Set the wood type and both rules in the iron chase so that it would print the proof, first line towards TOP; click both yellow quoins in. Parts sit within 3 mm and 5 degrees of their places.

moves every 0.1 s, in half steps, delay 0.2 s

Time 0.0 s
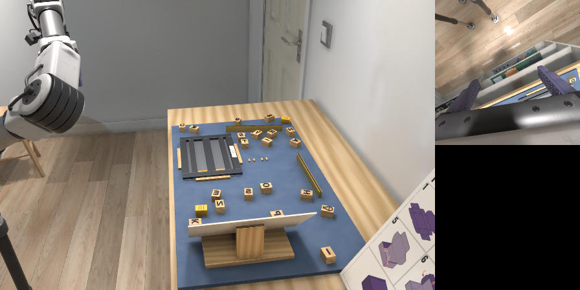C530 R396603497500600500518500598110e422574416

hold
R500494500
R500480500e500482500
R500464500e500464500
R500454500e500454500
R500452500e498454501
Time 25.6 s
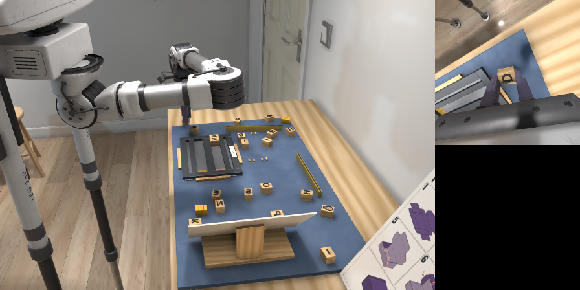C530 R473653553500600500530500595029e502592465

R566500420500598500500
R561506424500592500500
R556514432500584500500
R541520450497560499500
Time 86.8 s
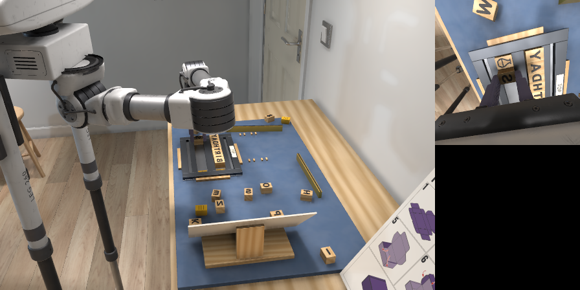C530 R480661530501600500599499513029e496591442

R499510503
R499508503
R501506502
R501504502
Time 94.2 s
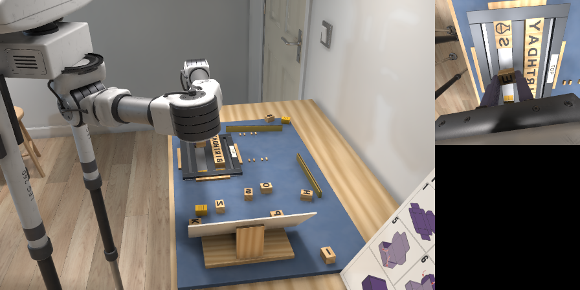C530 R482656521501600500598499520029e491588433

R500516504500504500500
hold
hold
hold
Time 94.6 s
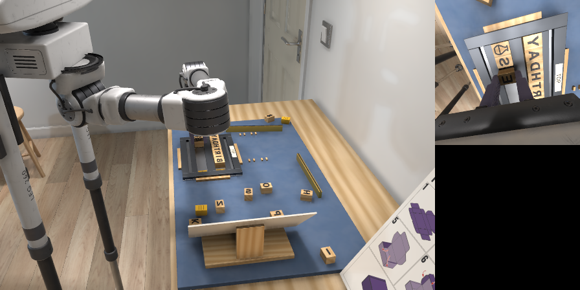C530 R481660524501600500599499512029e493589436

R500502500
R501506502
R499510503
R499510503
R499510503
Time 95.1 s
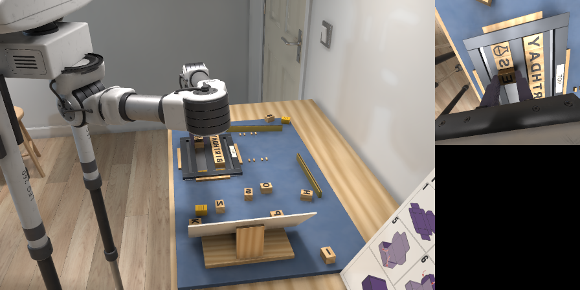C530 R481660525501600500599499512029e493590436

R501510502
R501508504
R500506504
R499506503
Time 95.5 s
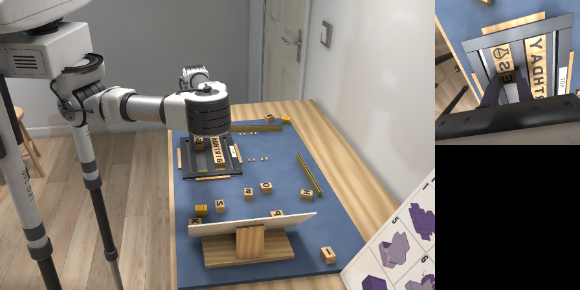C530 R481663525501600500599499512029e493591437

R500506500
R500504500501500502510
R500504500501500502508
R500504500500500500500
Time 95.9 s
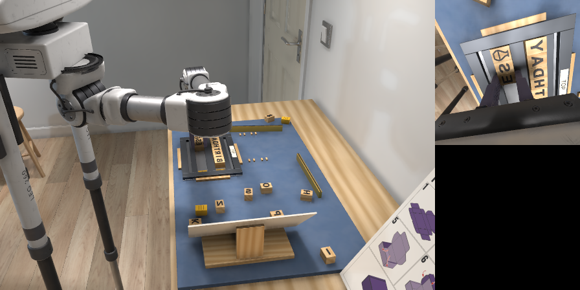C530 R481663525501600500599499512029e494592437

hold
hold
hold
hold
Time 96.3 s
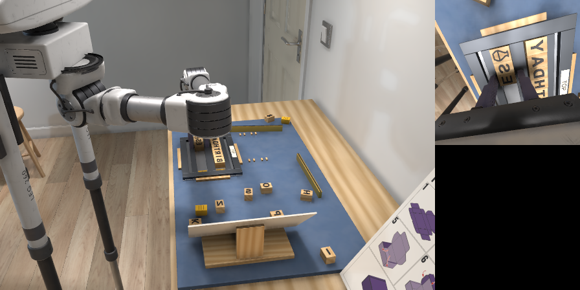C530 R481664526500600500599500512037e494592437

hold
R500490500e499502496
R500480500
R505470496500506500500
R511462489500514500500
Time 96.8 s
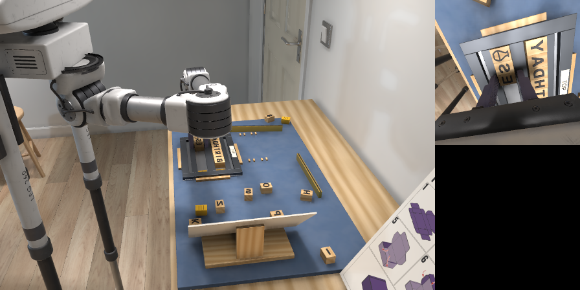C530 R481663526500600500599500512037e493592437

R527466475500536500500
R545476461500560500500
R558488450500578500500
R566496443500588500500
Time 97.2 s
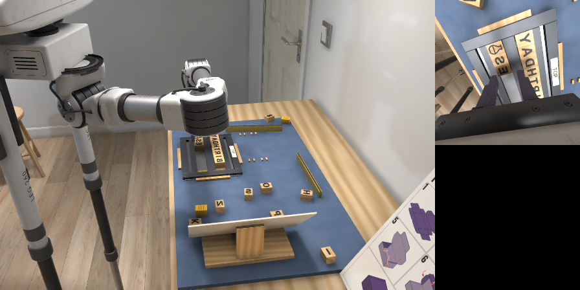C530 R485655522501600500600499492037e489587431

R568500442500592500500
R568502442500592500500e467498459
R569502440500592500500e469500465
R569500440500592500500e474500471
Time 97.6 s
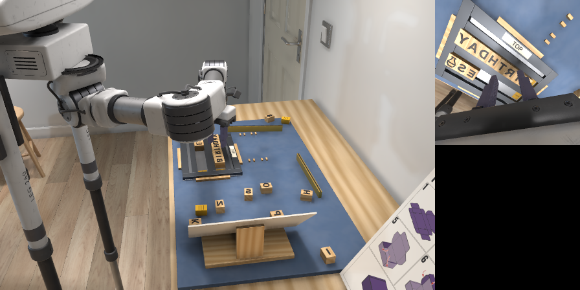C530 R499654509500600500573500432037e482586420

R568498442500592500500e476492475
R568500442500592500500e480492482
R567500440500592500500e484494487
R568500442500592500500e488494490
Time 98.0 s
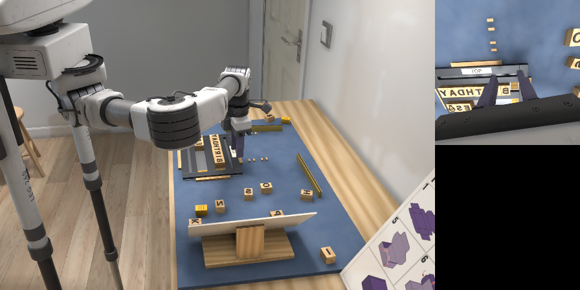C530 R514654496500600501512501401037e476585414

R570500442499592498500e491494493
R570500442499592498500e497496499
R568500442500592500500
R568502442500592500500
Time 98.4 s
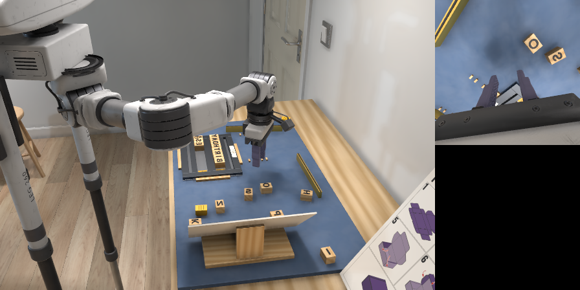C530 R530654483501600500445501417037e474584413

R567500440498592501500
R567500440498590501500
R565504446500586500500
R556510451500578500500
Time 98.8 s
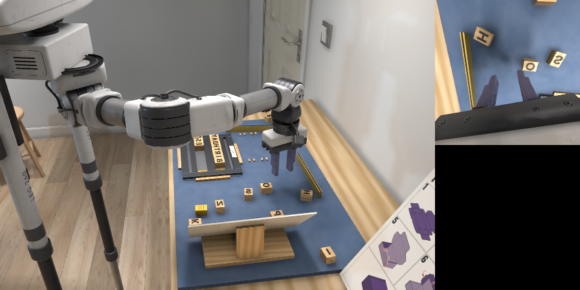C530 R544654470500600500404500472037e476583414

R540512465500554500500
R523516481499530498500
R510514492499514498500
R504510499
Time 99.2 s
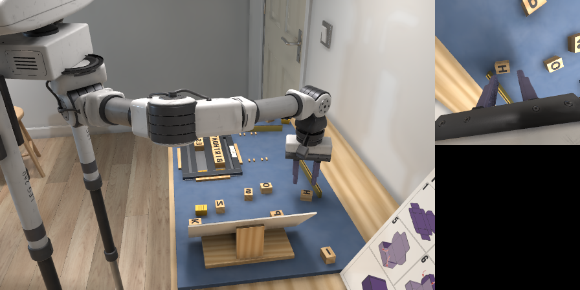C530 R555657461500600500402500521037e478585416

hold
R500502500
hold
hold
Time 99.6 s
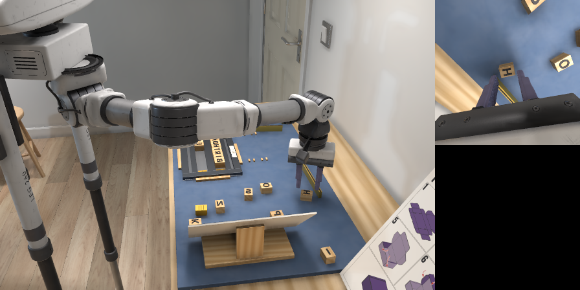C530 R556658460501600500403501525037e478586416

R499510498
R499520498
R499524498
R500522500
R500516500
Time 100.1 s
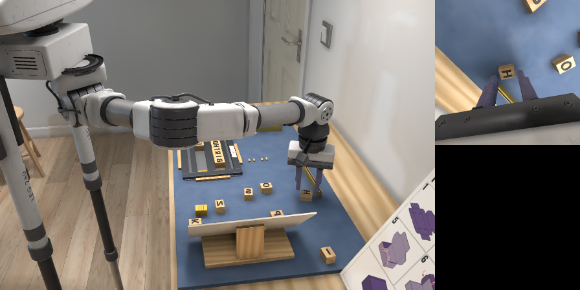C530 R556661460501600500403501525037e478587416

R500508500
R500504500
R500502500500502500487
hold
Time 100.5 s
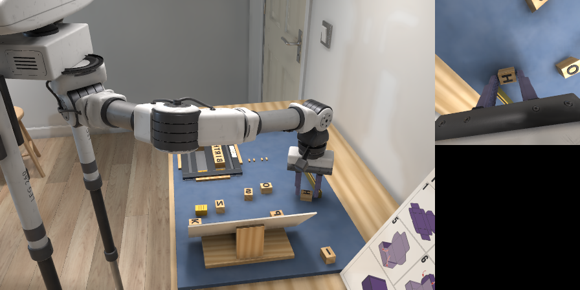C530 R556664460501600500403501525037e479588416

hold
hold
hold
hold
